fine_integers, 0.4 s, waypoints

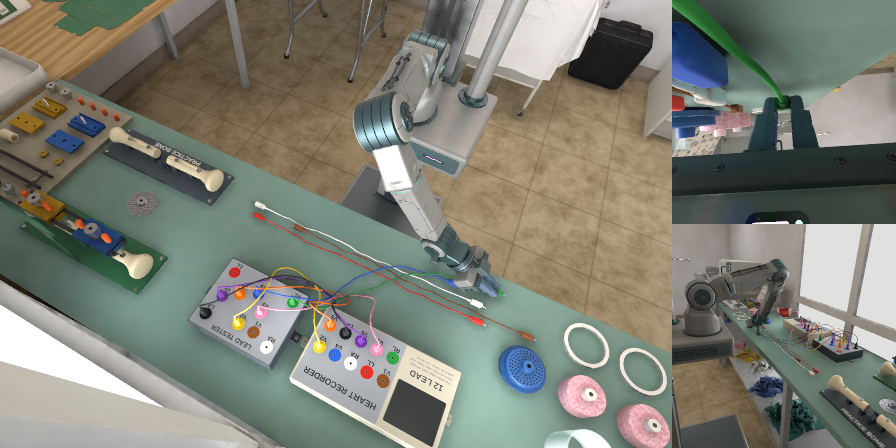R 406 429 22, -6 84 -54, -100 -6 0, 12. Base. Camera 951 207 958, -46 -21 -86, -49 87 5
40583,42929,2153,-16742,15730,9195,1194,0,0,0

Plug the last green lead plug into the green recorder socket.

44162,41079,10867,-19687,16177,7935,0,1,0,1
